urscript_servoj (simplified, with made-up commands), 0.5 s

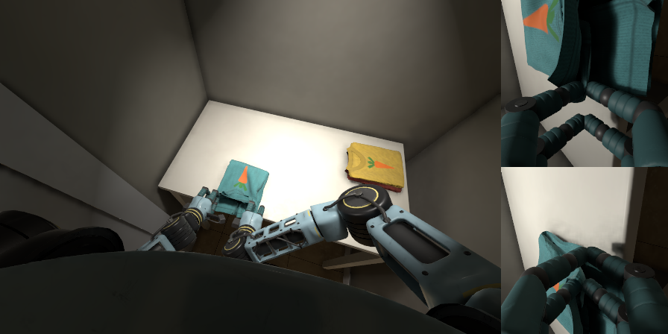R joints 51 -5 -127 89 7 -95 -48, 331 34 44, 76 -8 -65, -65 8 -76, 0, tips 19 -2 131, 19 7 133, -19 5 132, -19 -11 132. L joints -39 26 -19 116 -29 -29 47, 350 200 45, 75 -8 -65, -65 7 -76, 0, tips 19 8 128, 19 -7 128, -19 -5 127, -19 5 127. Torso joints 836. Base. Camera 117 14 719, 49 9 -87, 19 -98 0
right: servoj([0.8856, -0.0801, -2.2234, 1.5521, 0.1177, -1.6655, -0.8372])
right: rq_move(255)
right: set_thumb([0.019, -0.002, 0.131])
right: set_index([0.019, 0.007, 0.133])
right: set_middle([-0.019, 0.005, 0.132])
right: set_ring([-0.019, -0.011, 0.132])
left: servoj([-0.6743, 0.4469, -0.3235, 2.0277, -0.4976, -0.5073, 0.8164])
left: rq_move(255)
left: set_thumb([0.019, 0.008, 0.128])
left: set_index([0.019, -0.007, 0.128])
left: set_middle([-0.019, -0.005, 0.127])
left: set_ring([-0.019, 0.005, 0.127])
set_torso([0.836])
set_base([0.000, 0.000, 0.0000])

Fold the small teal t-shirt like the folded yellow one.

right: servoj([0.8486, -0.0997, -2.2442, 1.5006, 0.1015, -1.6579, -0.8261])
right: rq_move(254)
right: set_thumb([0.019, 0.025, 0.111])
right: set_index([0.019, -0.035, 0.099])
right: set_middle([-0.019, -0.034, 0.100])
right: set_ring([-0.019, 0.032, 0.100])
left: servoj([-0.6949, 0.4029, -0.3060, 1.9798, -0.5594, -0.4438, 0.8348])
left: set_thumb([0.018, -0.012, 0.117])
left: set_index([0.019, 0.024, 0.106])
left: set_middle([-0.019, 0.023, 0.108])
left: set_ring([-0.019, -0.023, 0.107])
set_base([0.000, 0.000, 0.0001])
